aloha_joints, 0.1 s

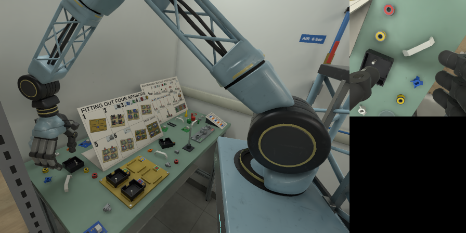R joints 17 46 12 96 -12 44 -87, 742 -97 124, -7 1 -100, 3 100 1, 77, tips 0 -51 176, 30 49 178, 0 49 178, -30 49 178. Torso joints 633. Base. Camera 250 362 584, 12 -89 -43, -98 -17 8
[0.296, 0.806, 0.215, 1.670, -0.218, 0.764, -1.521, 0.51, 0.000, -0.051, 0.176, 0.030, 0.049, 0.178, 0.000, 0.049, 0.178, -0.030, 0.049, 0.178, 0.633, 0.000, 0.000, 0.000]

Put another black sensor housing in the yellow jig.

[0.307, 0.876, 0.181, 1.583, -0.182, 0.773, -1.447, 0.51, 0.000, -0.051, 0.176, 0.030, 0.049, 0.178, 0.000, 0.050, 0.178, -0.030, 0.050, 0.178, 0.633, 0.000, 0.000, 0.000]
